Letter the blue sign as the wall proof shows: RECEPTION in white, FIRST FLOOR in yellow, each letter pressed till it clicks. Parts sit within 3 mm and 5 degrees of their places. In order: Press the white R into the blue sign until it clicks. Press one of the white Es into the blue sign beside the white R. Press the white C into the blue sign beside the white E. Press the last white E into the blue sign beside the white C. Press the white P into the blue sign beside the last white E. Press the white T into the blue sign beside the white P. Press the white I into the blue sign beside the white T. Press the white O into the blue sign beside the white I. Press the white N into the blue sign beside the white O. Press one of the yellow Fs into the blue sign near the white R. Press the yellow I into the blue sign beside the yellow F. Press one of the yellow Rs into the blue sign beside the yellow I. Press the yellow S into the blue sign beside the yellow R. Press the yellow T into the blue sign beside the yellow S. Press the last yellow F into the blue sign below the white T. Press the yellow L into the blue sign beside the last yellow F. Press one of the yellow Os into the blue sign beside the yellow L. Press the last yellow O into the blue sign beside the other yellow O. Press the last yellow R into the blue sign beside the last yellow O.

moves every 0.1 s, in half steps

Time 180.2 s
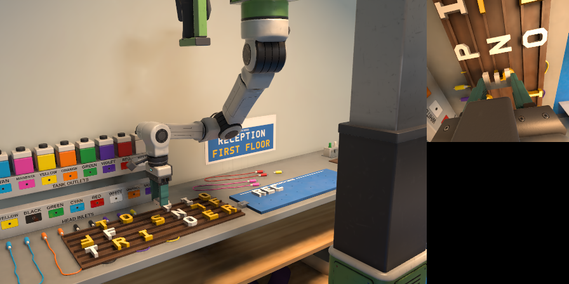C513 R454621545499600500558500418049e514566603

R592500584e615474555
R592500584e619466549
R592500584e619456545
R592500584e619446537
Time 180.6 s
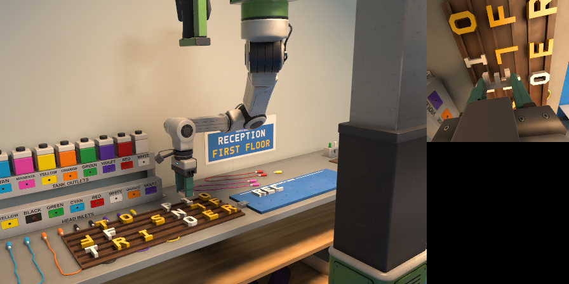C513 R474621563500600500557500418049e539558614

R590500584e621440529
R592500584e628448509
R592500584e628446497
R592498580e618436491
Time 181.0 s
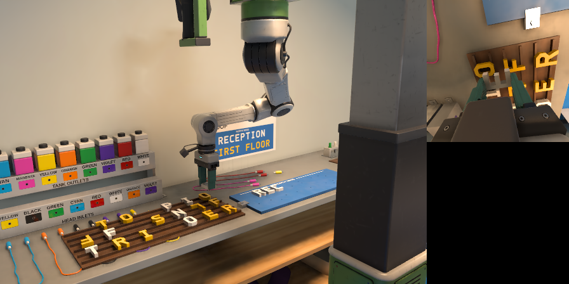C513 R494621582500600500557500418049e567546618

R596498576e610428486
R602500568e607428476
R607500560500502500500e603428466
R611500550e599428458
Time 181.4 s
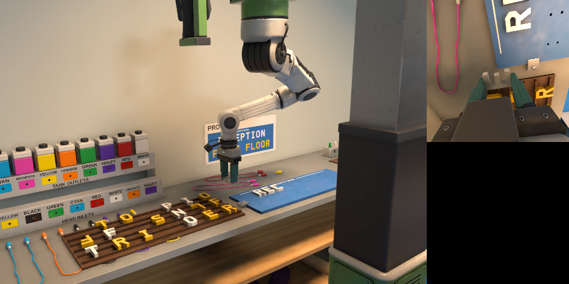C513 R515621597500600500557500418049e590530612

R615500543e591428450
R617500539e581428446
R617498539e571428444
R615498539e563434443
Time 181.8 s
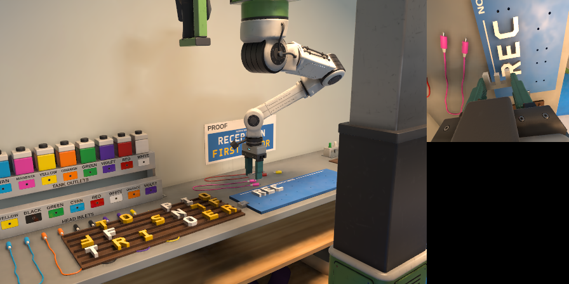C513 R541621606500600500557500418049e608515601

R613500539e557454435
R609502538e556488417
R597508534e546500425
R571524524e529526441
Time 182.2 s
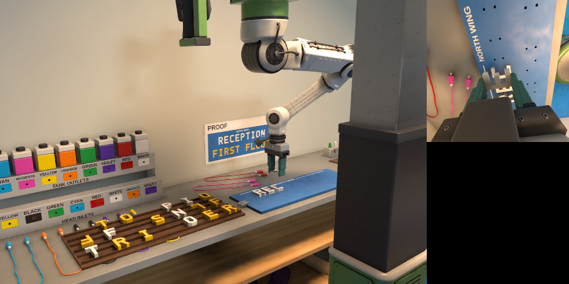C513 R564622614500600500556500417049e620509585

R542538515e513546460
R518538506e504536482
R504528502e496522500
R498514500
